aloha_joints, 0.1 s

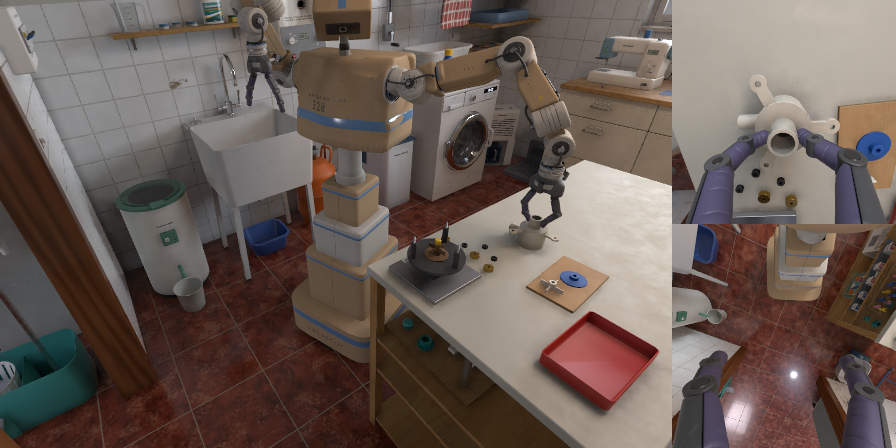R joints 147 0 -108 82 -84 58 75, 336 -84 384, 0 0 -100, 0 100 0, 126, tips 0 -74 146, 0 74 147. L joints 26 115 -79 82 -41 29 -37, 73 723 85, 0 0 -100, 34 94 0, 27, tips 0 21 146, 0 -23 146. Torso joints 516. Base. Camera 1150 822 702, -66 -52 -55, -60 80 -5
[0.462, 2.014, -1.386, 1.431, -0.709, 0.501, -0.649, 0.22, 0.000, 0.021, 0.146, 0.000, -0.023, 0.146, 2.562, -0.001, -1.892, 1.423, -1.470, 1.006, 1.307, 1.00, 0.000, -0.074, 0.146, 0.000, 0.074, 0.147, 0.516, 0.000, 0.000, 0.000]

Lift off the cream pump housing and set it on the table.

[0.463, 2.013, -1.390, 1.430, -0.706, 0.500, -0.649, 0.10, 0.000, 0.016, 0.144, 0.000, -0.014, 0.143, 2.562, -0.002, -1.892, 1.422, -1.470, 1.007, 1.307, 1.00, 0.000, -0.074, 0.146, 0.000, 0.074, 0.147, 0.516, 0.000, 0.000, 0.000]
